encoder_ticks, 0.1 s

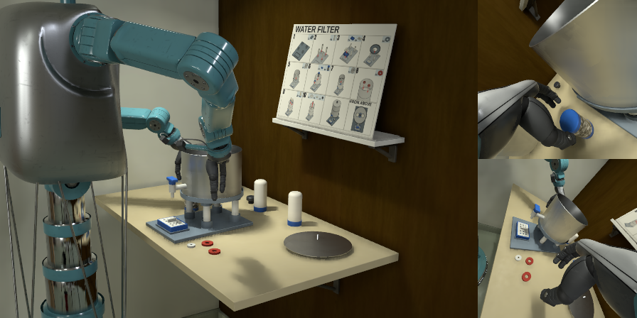R joints 81 74 -122 125 -141 23 -152, 329 -243 194, 0 0 -100, 64 77 0, 56, tips 15 11 124, 24 82 125, 6 82 125. L joints 25 32 -47 97 16 -58 38, 471 171 123, 0 0 -100, -98 21 0, 66, tips 15 -6 124, 24 -87 125, 6 -87 125. Torso joints 408. Base. Camera -395 -1468 618, 53 82 -23, 84 -54 1
2969,2885,662,3473,440,2307,313,56,15,11,124,24,82,125,6,82,125,2330,2415,1511,3152,2226,1391,2475,66,15,-6,124,24,-87,125,6,-87,125,408,0,0,2048

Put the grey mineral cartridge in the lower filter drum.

2969,2884,661,3473,440,2307,313,56,15,11,124,23,82,125,6,82,125,2325,2404,1506,3119,2218,1417,2471,55,15,-13,124,24,-81,125,6,-82,125,408,0,0,2048
